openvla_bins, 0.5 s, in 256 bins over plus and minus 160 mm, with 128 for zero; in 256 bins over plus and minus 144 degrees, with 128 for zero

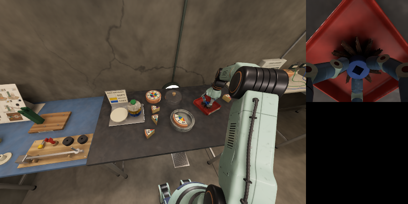R 429 8 801, 0 68 73, 71 52 -48, 27, tips 0 -21 145, 20 11 145, -17 10 145. Base. Camera 629, 0 -68 -73

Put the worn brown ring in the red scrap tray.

128 127 127 128 128 128 91 128 98 140 162 149 147 92 148 147 128 128 128
